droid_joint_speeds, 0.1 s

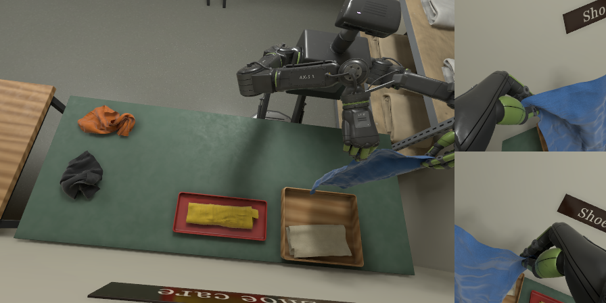R joints 119 29 -67 91 69 -82 67, 533 -46 466, 38 33 -86, 92 -1 40, 0, tips 16 42 124, 25 49 125, 6 45 124, -10 43 56, -22 42 51. L joints 122 47 -73 96 80 -73 57, 527 155 462, 39 -35 -85, -91 1 -42, 0, tips 16 -41 125, 25 -51 126, 6 -45 124, -10 -43 56, -22 -42 51. Torso joints 379. Base. Camera 760 -439 1005, -34 4 -94, -9 99 8

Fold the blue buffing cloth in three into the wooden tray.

[-0.07, -0.15, -0.04, -0.46, -0.06, 0.20, -0.29, 1.00, 0.000, 0.000, 0.000, 0.000, 0.000, 0.000, 0.000, 0.000, 0.000, 0.000, 0.000, 0.000, 0.000, 0.000, 0.000, -0.03, -0.20, -0.13, -0.46, 0.00, 0.20, -0.25, 1.00, 0.000, 0.000, 0.000, 0.000, 0.000, 0.000, 0.000, 0.000, 0.000, 0.000, 0.000, 0.000, 0.000, 0.000, 0.000, -0.006, 0.000, 0.000, 0.00]
